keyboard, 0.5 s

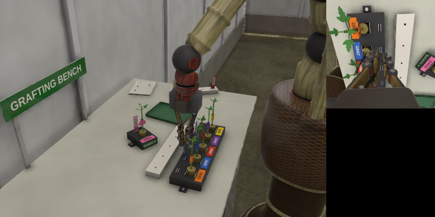R 62 572 831, 0 100 0, -93 0 37, 8. Base. Camera 669, -1 48 88, 100 1 0

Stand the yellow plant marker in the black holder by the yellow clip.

> a11 r39 w54 e6 z6
